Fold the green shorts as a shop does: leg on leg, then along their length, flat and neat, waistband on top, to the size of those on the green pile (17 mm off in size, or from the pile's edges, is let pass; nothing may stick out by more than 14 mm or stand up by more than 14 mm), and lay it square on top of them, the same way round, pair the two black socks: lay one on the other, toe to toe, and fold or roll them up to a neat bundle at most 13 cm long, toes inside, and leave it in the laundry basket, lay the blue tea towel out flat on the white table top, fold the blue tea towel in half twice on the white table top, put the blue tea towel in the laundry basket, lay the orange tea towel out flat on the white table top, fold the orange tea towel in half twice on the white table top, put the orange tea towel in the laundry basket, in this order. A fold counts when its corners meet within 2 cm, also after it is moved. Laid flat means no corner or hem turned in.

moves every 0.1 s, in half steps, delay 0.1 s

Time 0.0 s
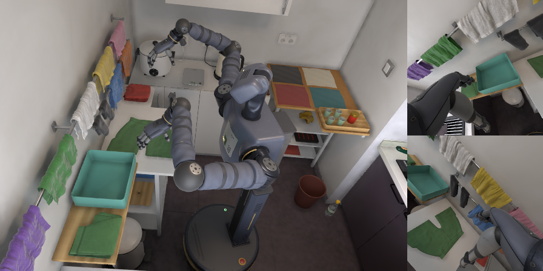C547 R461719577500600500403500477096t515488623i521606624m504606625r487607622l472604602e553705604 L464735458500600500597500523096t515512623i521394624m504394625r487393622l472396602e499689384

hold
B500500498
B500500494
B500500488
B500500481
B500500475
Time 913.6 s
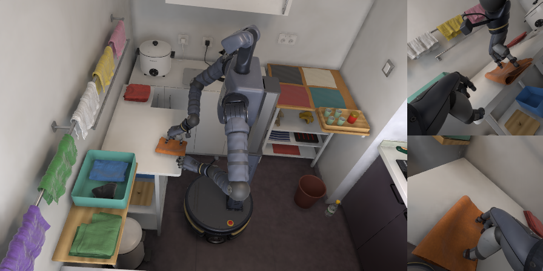C547 R480839550499600499400499506051t515503625i515594627m506544570r490541562l479539556e511786630 L494835506445579528571561465029t515483624i515422625m507456574r490460566l478461560e556764422

hold
Ri500499500
Rt501500500i500499500 L503500503t500502500i500498500
Rm500500499 L509500511501500502500
Rt500499500i500501500 L517502521502500507500
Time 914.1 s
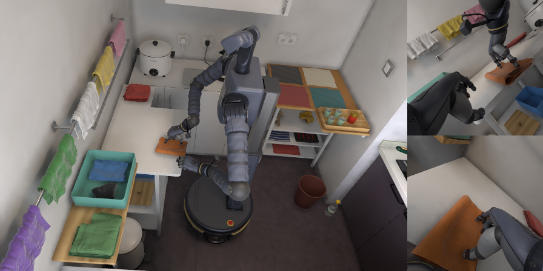C547 R480839550499600500400499507053t515502625i515597626m506544572r490541563l479539557e511786629 L494835506445579528570562465031t515484624i515421625m507456574r490460566l478461560e556764422

R503504503 L526504532504500509500
R506504502i500501500 L530504541506500510500
R506504502m500500501 L531506546506502510500
R506504502t500500499i500499500 L530508548505502512500
R506504502i500498500m500500499 L526508549506500514500
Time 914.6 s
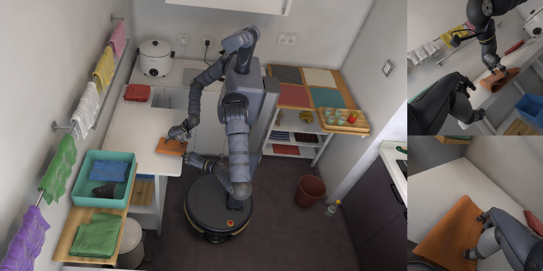C547 R481839550499600500400499507053t515503625i515598626m506543571r490541563l479539557e512786629 L501836516439573531565569467032t515485624i515421625m507456574r490460566l478461560e560771428

R506504502t500499500i500499500m500500499r500500499l500500499 L523508552508500515500
R506504502t501500500i500499500 L522510554508500515500
R506504502 L520512555508500515500
R506504502m500500501r500500501l501500501 L518512555506500514500
R506504502t500498500 L514514554507500512500
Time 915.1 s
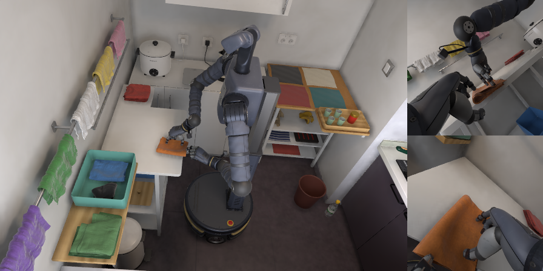C547 R482839550499600500400499507051t515504625i515597626m506544571r490541562l478539556e512787629 L507838531429561536554579472032t515485624i515421625m507456574r490460566l478461560e564783439

Rt500498500 L512516553509500513500
Rm500500501r500500501l500500501 L507516552508500515500
L499518549508500515500
Rm500500501 L494518544506500514500
L490516535505500512500
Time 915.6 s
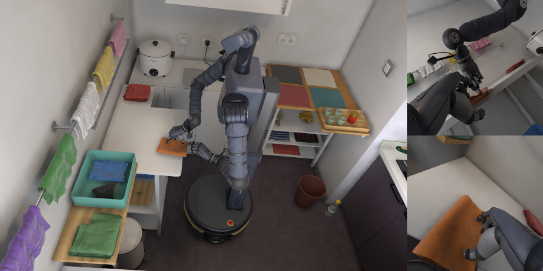C547 R483839550499600500400499507051t515504625i515596626m506543572r490541564l479539558e512787629 L508842544422548540543588479032t515485624i515421625m507456574r490460566l478461560e564793454

L492512523504502507500
Rr500500501
L499502502500500500500
hold
hold
